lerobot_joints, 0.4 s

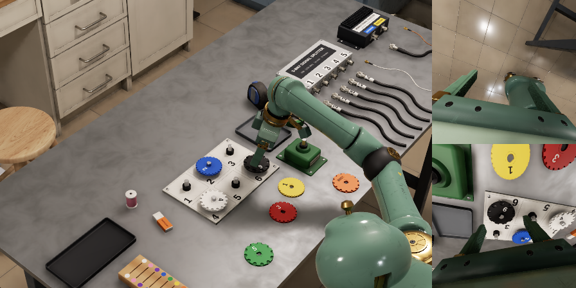R joints 100 62 -47 80 124 -129 -136, 638 -468 873, 26 7 -96, -26 96 0, 80. L joints 88 82 -56 137 136 -122 96, 421 332 781, 0 0 -100, 0 -100 0, 110. Torso joints 87. Camera 58 810 2121, 36 -66 -66, -87 -50 2
{"right_j1.pos": 100.0, "right_j2.pos": 62.4, "right_j3.pos": -47.0, "right_j4.pos": 80.3, "right_j5.pos": 124.4, "right_j6.pos": -129.4, "right_j7.pos": -136.2, "right_grip.pos": 72, "left_j1.pos": 88.2, "left_j2.pos": 82.0, "left_j3.pos": -56.1, "left_j4.pos": 137.3, "left_j5.pos": 135.9, "left_j6.pos": -121.7, "left_j7.pos": 96.4, "left_grip.pos": 100, "t1.pos": 86.9}

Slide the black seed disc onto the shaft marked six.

{"right_j1.pos": 105.1, "right_j2.pos": 66.2, "right_j3.pos": -49.8, "right_j4.pos": 86.9, "right_j5.pos": 133.4, "right_j6.pos": -134.9, "right_j7.pos": -127.7, "right_grip.pos": 72, "left_j1.pos": 88.2, "left_j2.pos": 82.0, "left_j3.pos": -56.1, "left_j4.pos": 137.3, "left_j5.pos": 135.9, "left_j6.pos": -121.7, "left_j7.pos": 96.4, "left_grip.pos": 100, "t1.pos": 86.9}
